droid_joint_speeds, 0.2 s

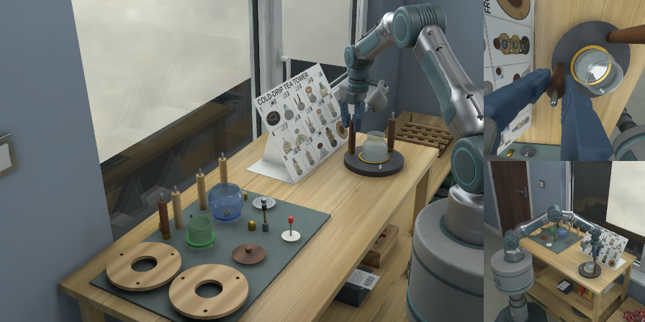R joints 41 52 72 0 56 -123, 548 -447 125, 0 -1 -100, -99 14 0, 23. Torso joints 205. Base. Camera -190 1222 946, 52 -72 -46, -82 -57 -4

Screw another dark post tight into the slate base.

[-0.03, 0.00, 0.01, 0.03, 0.02, 2.26, 1.00, 0.000, 0.000, 0.000, 0.00]
